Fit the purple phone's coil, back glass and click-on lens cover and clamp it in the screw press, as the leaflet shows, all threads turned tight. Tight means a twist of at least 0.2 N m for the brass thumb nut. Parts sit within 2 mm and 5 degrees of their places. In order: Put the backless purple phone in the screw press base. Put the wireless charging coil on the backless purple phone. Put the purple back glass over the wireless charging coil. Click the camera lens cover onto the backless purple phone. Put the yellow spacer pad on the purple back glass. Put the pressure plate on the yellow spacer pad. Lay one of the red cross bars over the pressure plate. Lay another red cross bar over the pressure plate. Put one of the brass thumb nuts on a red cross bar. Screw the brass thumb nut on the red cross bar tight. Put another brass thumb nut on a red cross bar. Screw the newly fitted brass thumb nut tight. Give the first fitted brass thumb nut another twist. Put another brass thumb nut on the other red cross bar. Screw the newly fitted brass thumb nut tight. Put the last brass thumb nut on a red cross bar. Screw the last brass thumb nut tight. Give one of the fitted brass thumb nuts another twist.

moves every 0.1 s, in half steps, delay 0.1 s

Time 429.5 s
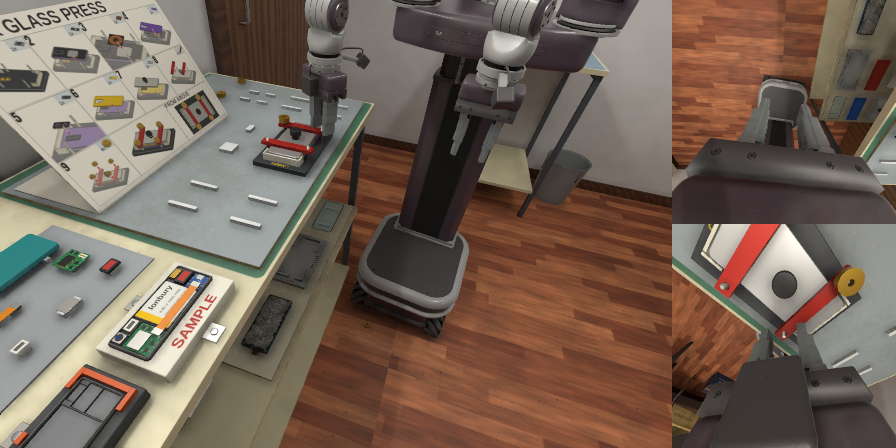C543 R499591427500600500435500576031e514467447 L566578384499600500410499544040e593461409

R500498500500594500500
R502498501498604499500
R502498501498602499500
R502498501500602500500
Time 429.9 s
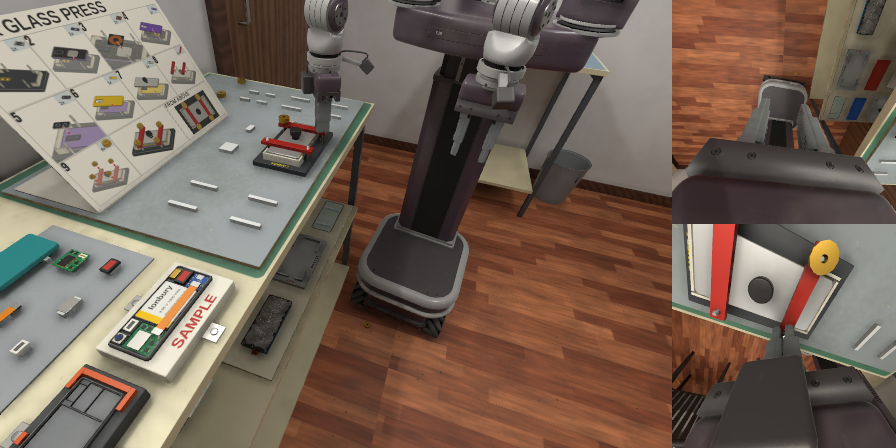C543 R498591427500600500484500599006e514467447 L566578384499600500410499544040e593461409

R502498501500602500500
R502498501498600499500
R502498501498576499500
R502498501499550502500
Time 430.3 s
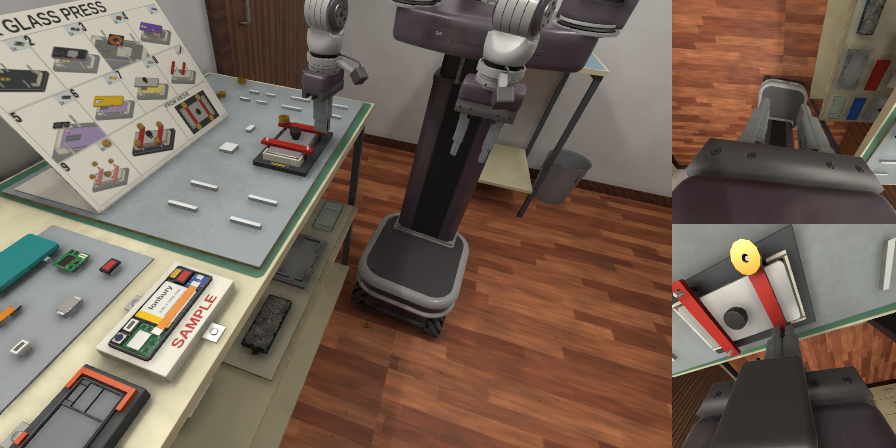C543 R498591427501600500561499579006e514467447 L566578384499600500410499544040e593461409

R502498501499536502500
R502498501498534499500
R502498501498534499500
R502498501500538500500
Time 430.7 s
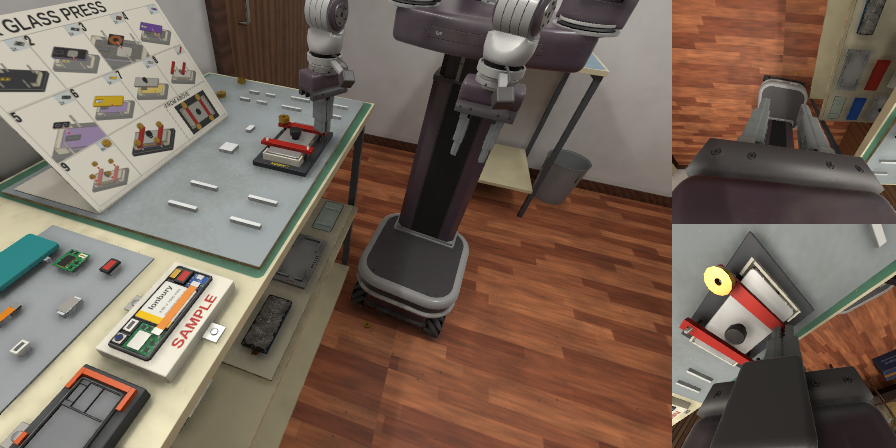C543 R498591427500600500579500562005e514467447 L566578384499600500410499544040e593461409

R502498501500562500500
R502498501500580500500
R502498501500558500500
R501498503499522502500
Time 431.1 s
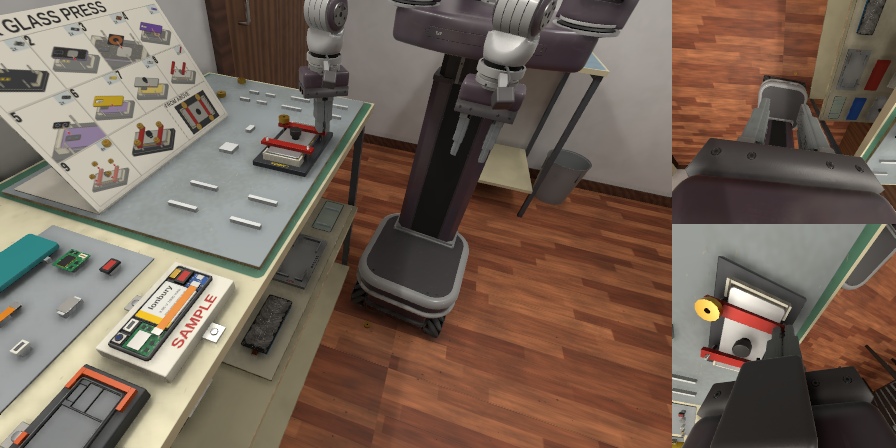C543 R498591427501600500597499523006e514467447 L566578384499600500410499544040e593461409

hold
R501498503500500500500
hold
hold
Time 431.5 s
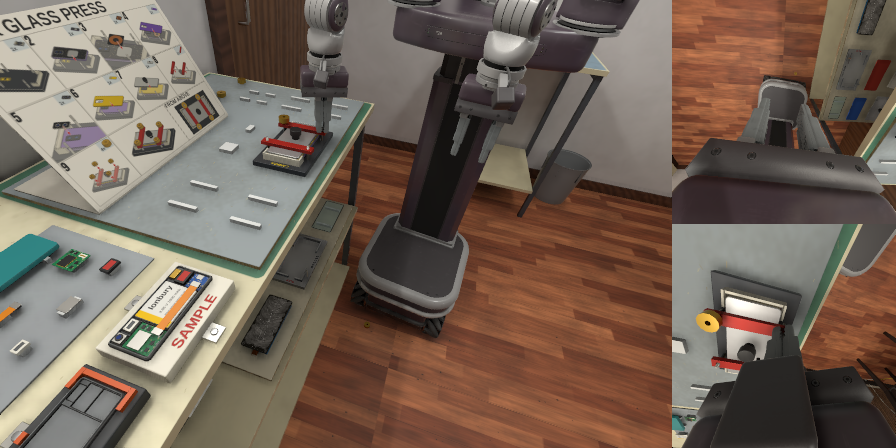C543 R498591427500600500599500513005e514467447 L566578384499600501410499544040e593461409

R502498501500458500531
R502498501500416500500
R501498503499398502500
R501498503501398503500
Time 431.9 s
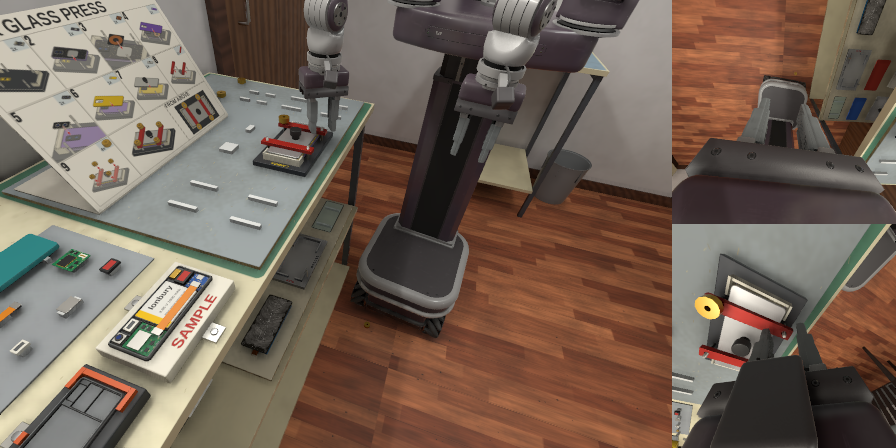C543 R498591427500600500586500550036e514467447 L566578384499600500410499544040e593461409

R502498501502398501500
R503498499502398501500
R502498501500398500500
R501498503500398500500
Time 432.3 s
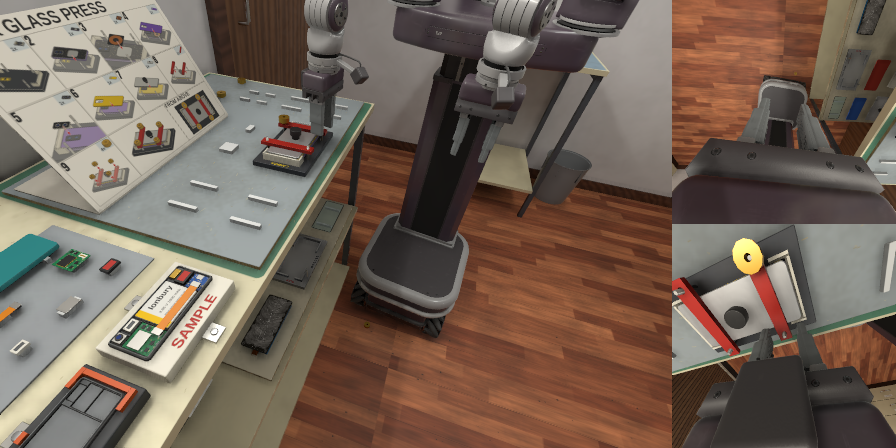C543 R498591427500600500528500596036e514467446 L566578384499600500410499544040e593461409

R501498503500400500500
R504498501499398502500
R504498501501396503500
R502498501502412501464
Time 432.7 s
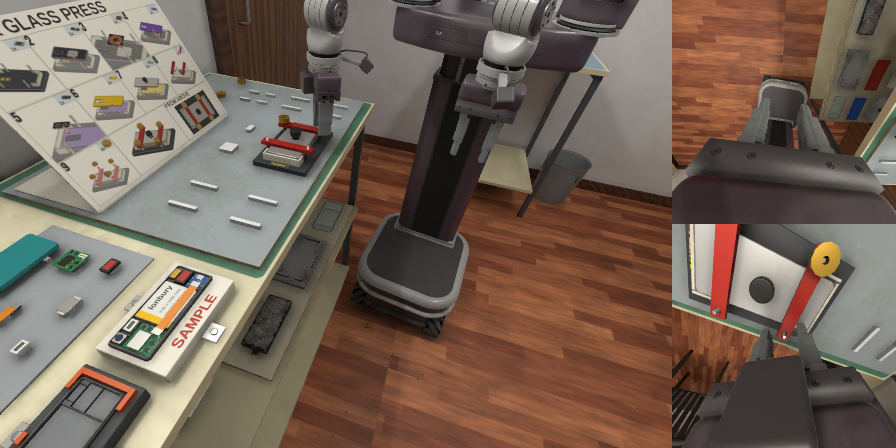C543 R498590427500600500455500589036e514467447 L566578384499600500410499544040e593461409

R502498501500482500500
R502498501500558500500
R502498501500596500500
R502498501498604499500
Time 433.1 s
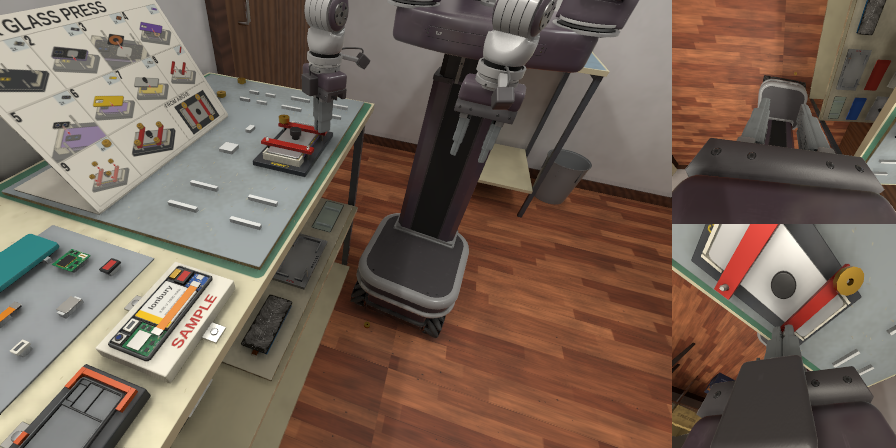C543 R498590427500600500449500586005e514467446 L566578384499600500410499544040e593461409

R502498501498602499500
R502498501500596500500
R502498501500574500500
R502498501498550499500
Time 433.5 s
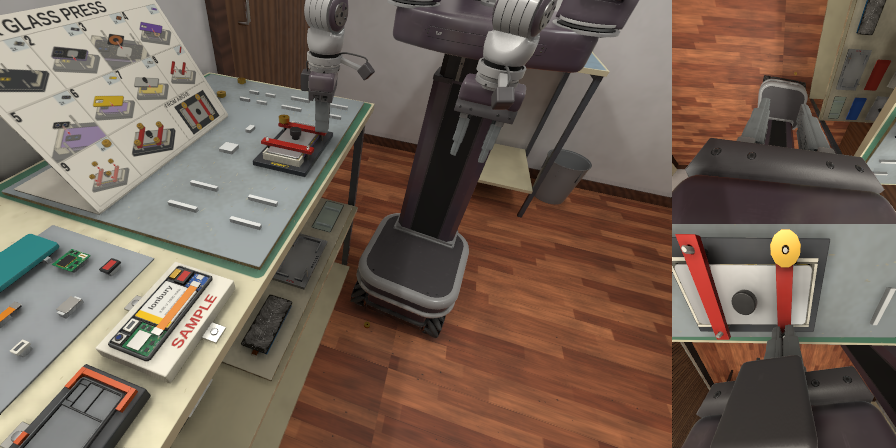C543 R498590427500600501527499596006e514467446 L566578384499600500410499544040e593461409

R502498501498538499500
R502498501500536500500
R502498501500534500500
R502498501500538500500
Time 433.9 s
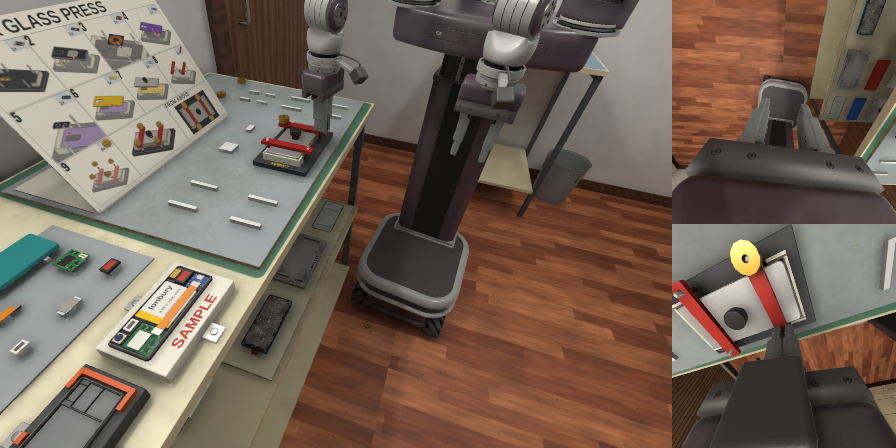C543 R498590427500600501554499584005e514467446 L566578384499600500410499544040e593461409

R502498501498562499500
R502498501497582501500
R502498501499572502500
R502498501500548500500
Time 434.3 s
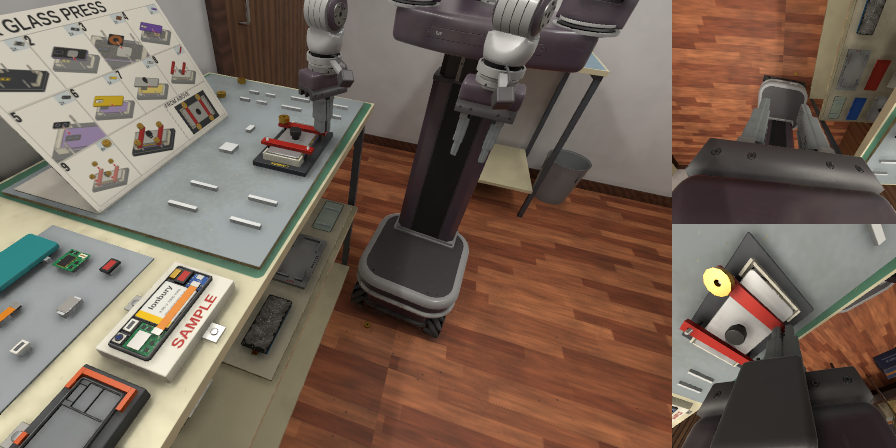C543 R498590427500600500586500551006e514467446 L566578384499600500410499544040e593461409

R502498501500536500500
R502498501500536500500
R502498501500534500500
R502498501500532500500
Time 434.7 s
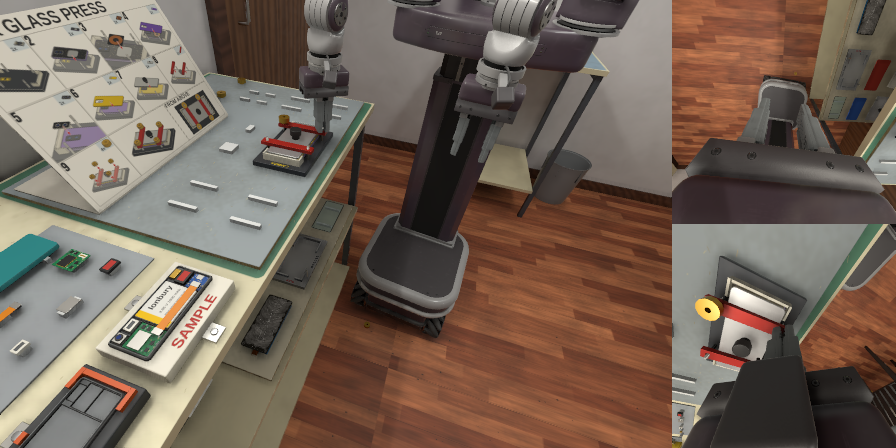C543 R498590427500600501597500525005e514467446 L566578384499600500410499544040e593461409

R502498501500520500500
hold
hold
R501498503499458502531
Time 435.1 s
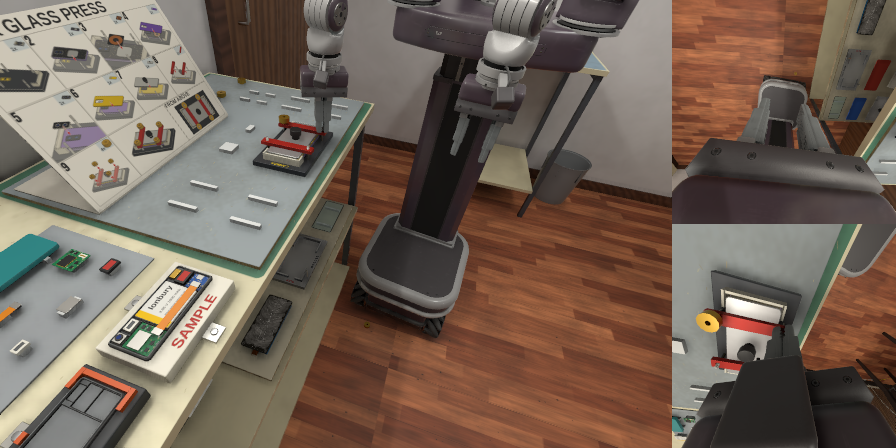C543 R498590427500600501599499513005e514467446 L566578384499600500410499544040e593461409

R501498503499416502500
R502498501500400500500
R502498501500400500500
R502498501500398500500
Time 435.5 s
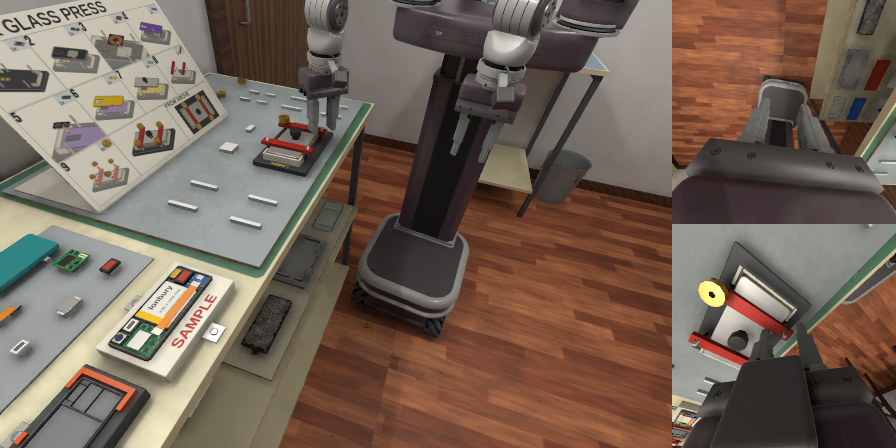C543 R498590427500600500575500566036e514467446 L566578384499600500410499544040e593461409

R502498501502398501500
R502498501501398503500
R502498501499398502500
R504498501500398500500
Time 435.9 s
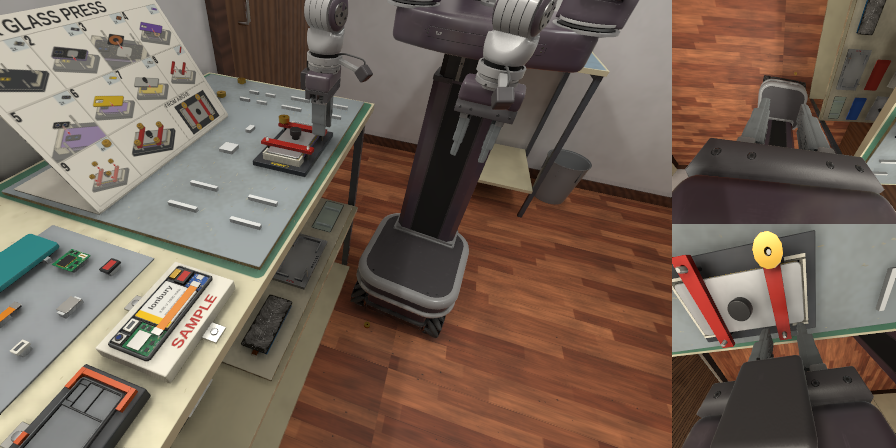C543 R498590427500600500510500600036e514467446 L566578384499600500410499544040e593461409

R501498503502398501500
R501498503502398501500
R502498501500412500464
R502498501500482500500
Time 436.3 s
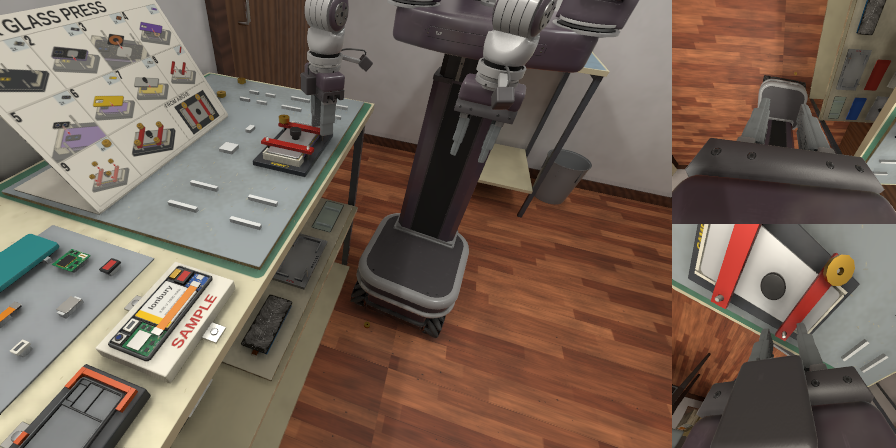C543 R498590427500600500440500580036e514467446 L566578384499600500410499544040e593461409

R502498501500558500500
R502498501500596500500
R502498501498602499500
R502498501498602499500
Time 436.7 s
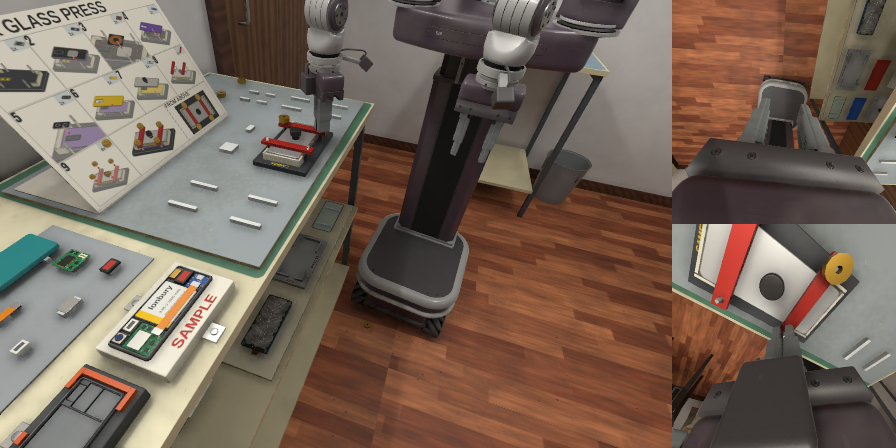C543 R498590427500600500466500594006e514467446 L566578384499600500410499544040e593461409

R504498501498604499500
R504498501500602500500
R502498501498602499500
R502498501498604499500
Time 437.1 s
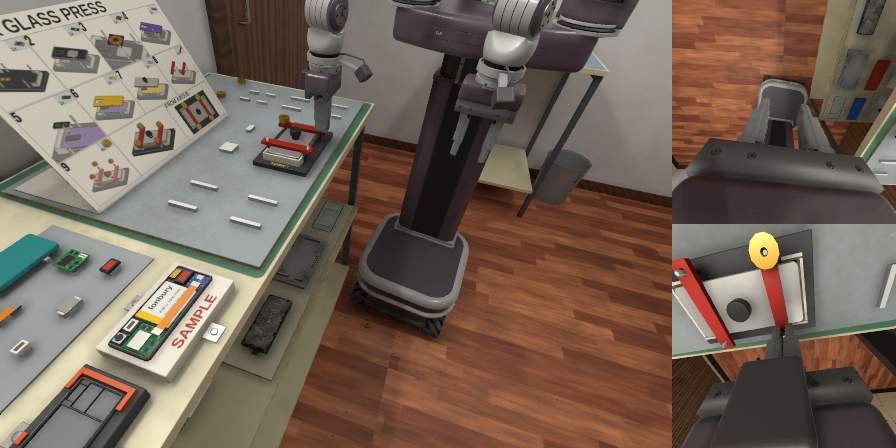C543 R498590427500600501540499592006e514467446 L566578384499600500410499544040e593461409

R502498501498604499500
R502498501500602500500
R502498501500594500500
R502498501499560502500
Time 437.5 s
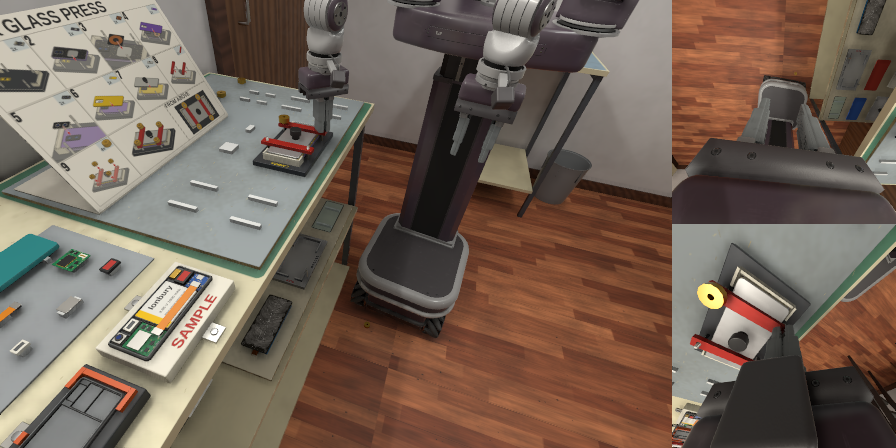C543 R498590427501600501595499531006e514467446 L566578384499600500410499544040e593461409

R502498501499524502500
hold
hold
R502498501500458500531
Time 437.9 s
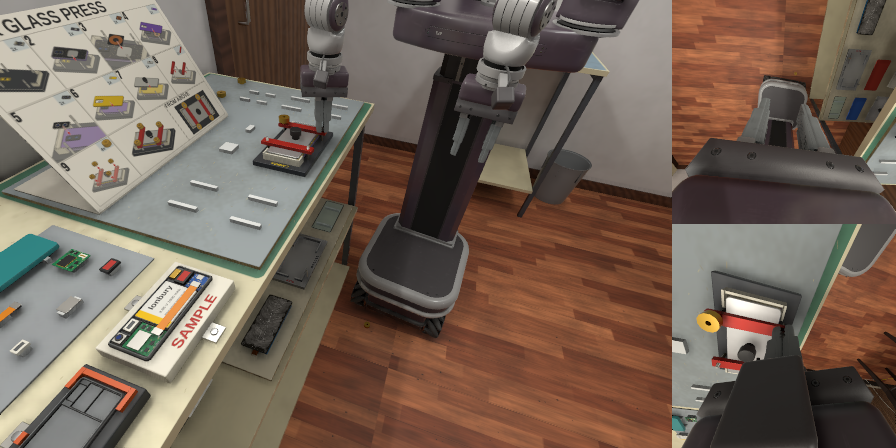C543 R498590427500600501599500513005e514467446 L566578384499600500410499544040e593461409

R501498503500416500500
R501498503500398500500
R502498501500398500500
R502500501500396500500
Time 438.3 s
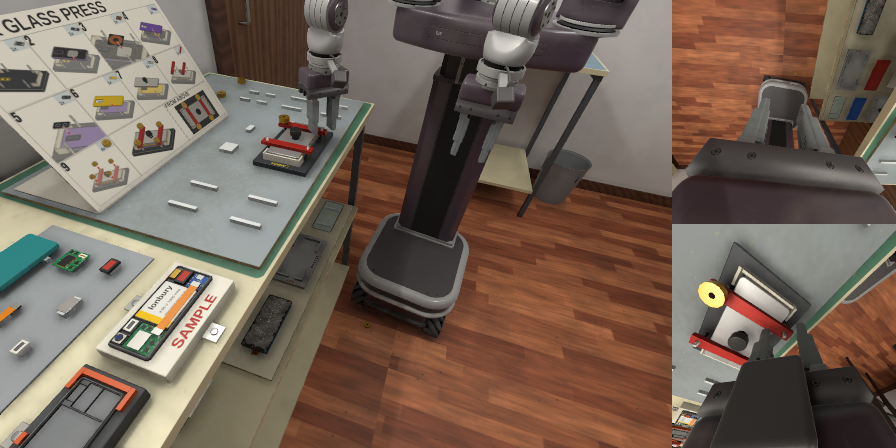C543 R498590427500600500576500565036e514467446 L566578384499600500410499544040e593461409

R502498501499398502500
R502498501499398502500
R502498501502398501500
R502498501502398501500
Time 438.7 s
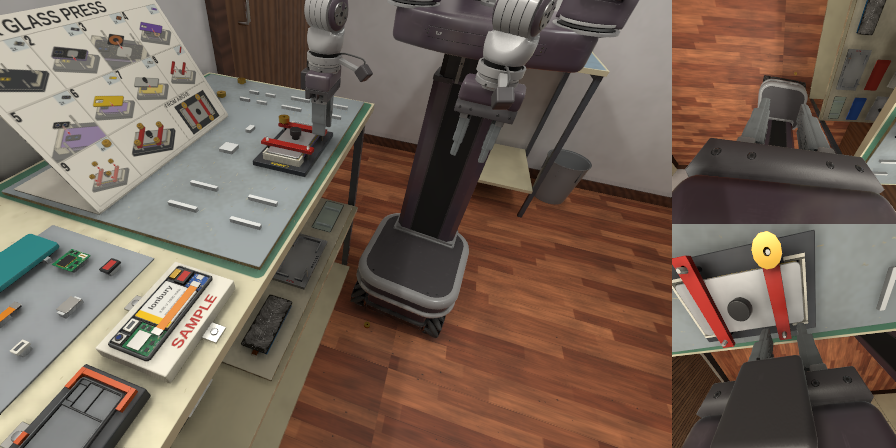C543 R498590427500600500520500598036e514467446 L566578384499600500410499544040e593461409

R502498501500398500500
R501498503500398500500
R501498503501412503464
R502498501499480502500
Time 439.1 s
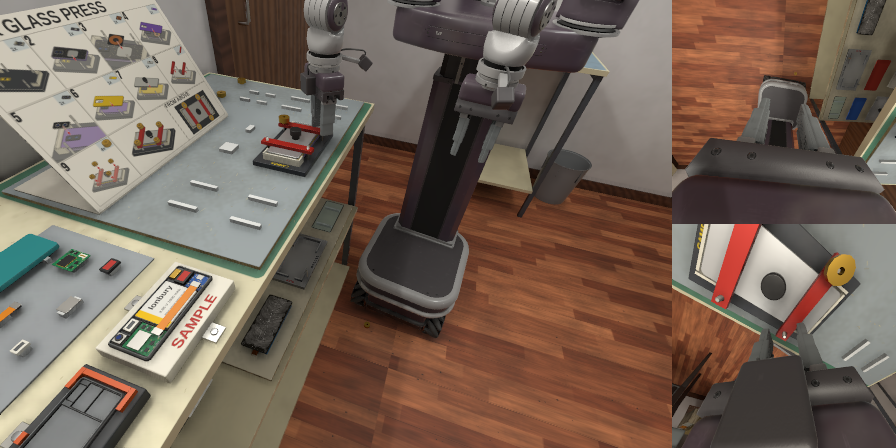C543 R498590427500600500440500580031e514467446 L566578384499600500410499544040e593461409

R504498501500556500500
R502498501501596498500
R502498501498604499500
R502498501498604499500
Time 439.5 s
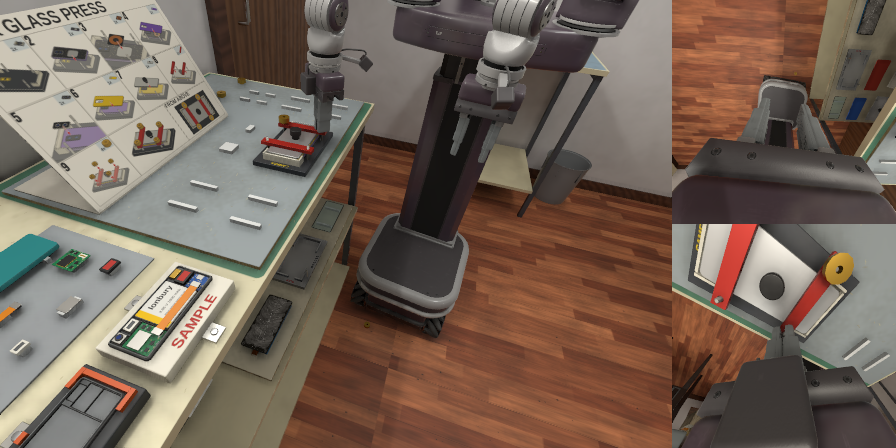C543 R498590427500600501475500597006e514467446 L566578384499600500410499544040e593461409

R504498501498602499500
R502498501500602500500
R502498501500602500500
R502498501498602499500
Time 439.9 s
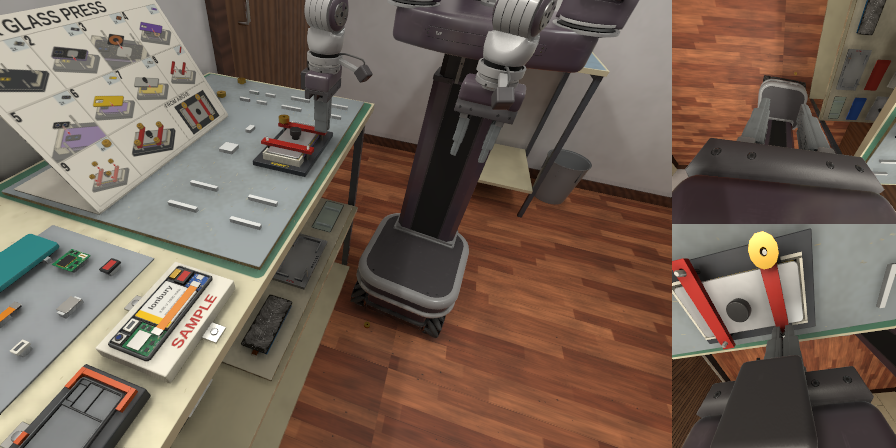C543 R498590427500600501540499592006e514467446 L566578384499600500410499544040e593461409

R502498501498602499500
R502498501498604499500
R502498501500596500500
R502498501499560502500
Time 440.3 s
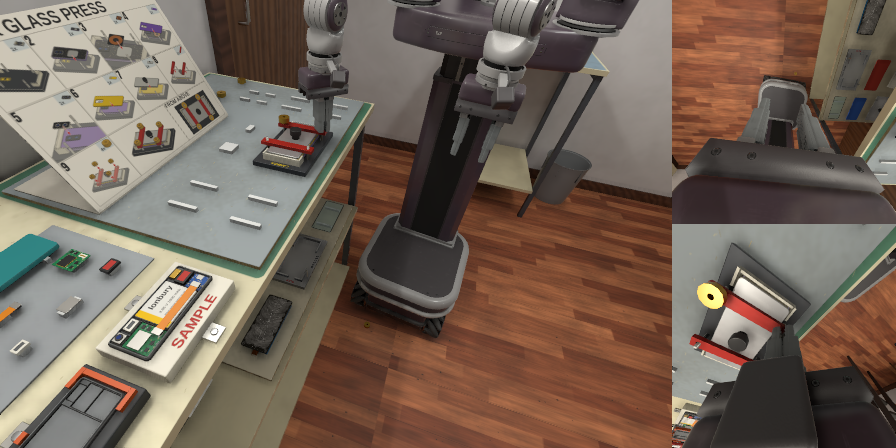C543 R498590427501600500595499531006e513467446 L566578384499600500410499544040e593461409

R502498501499524502500
hold
hold
R502498501500498500533
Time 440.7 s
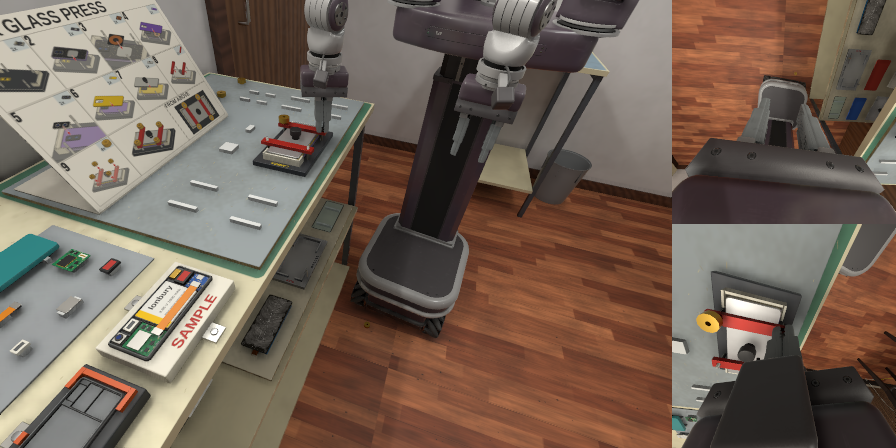C543 R498590427500600500599500513005e514467446 L566578384499600500410499544040e593461409

hold
hold
hold
hold
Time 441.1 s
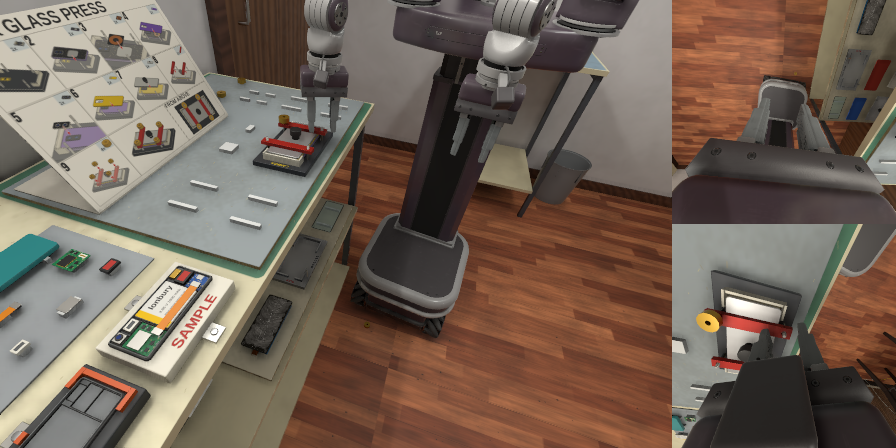C543 R498590427500600500599500513038e514467446 L566578384499600500410499544040e593461409

R502490501
R502480501
R505468498500492500500
R507460494500482500500
R509460482500460500500
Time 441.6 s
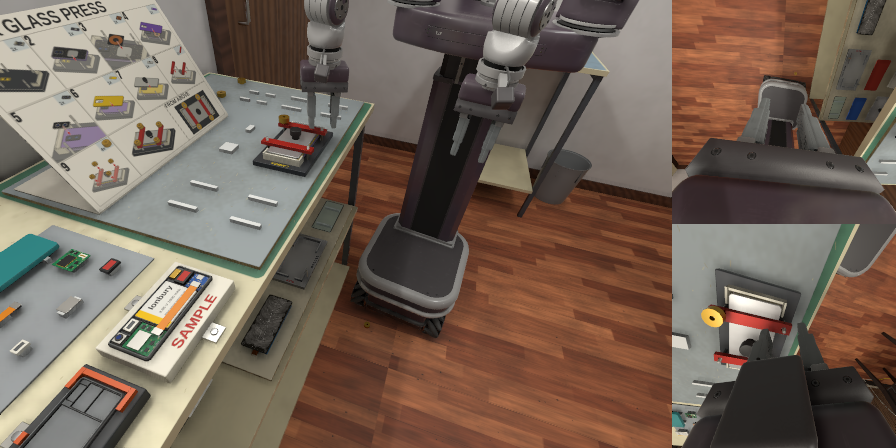C543 R499587427500600500599500516038e515464447 L566578384500600500410499544040e593461409

R513468471500438500500
R518480460500418500500
R520490454500406500500
R521494450502398501500
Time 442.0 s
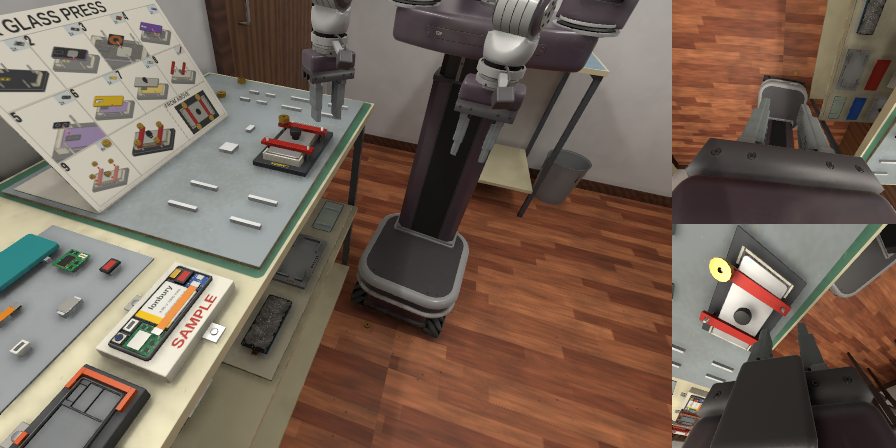C543 R501580421500600500584500555038e519460447 L566578384500600500410499544040e593461409

R521494450500396500500
R523494451500396500500
R523494453500396500512
R521494450500396500500
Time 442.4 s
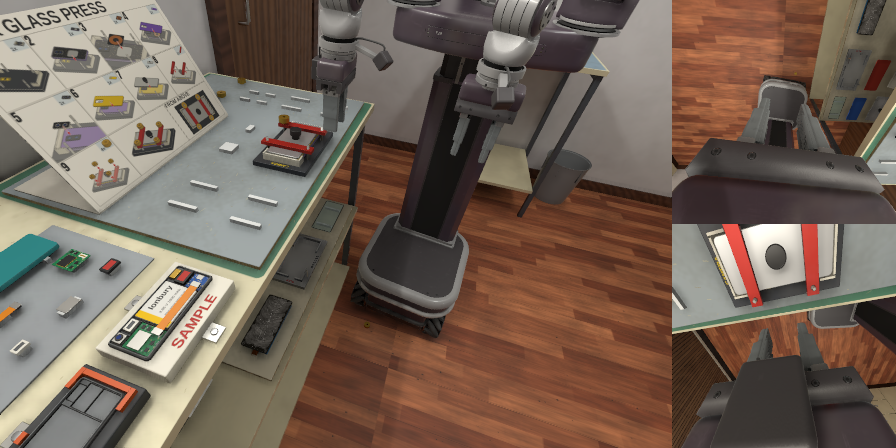C543 R506579409500600501513499599038e524462440 L566578384499600500410499544040e593461409

R521496452500396500500
R521494450500396500500
R521494452498398499500
R518494458498408499500
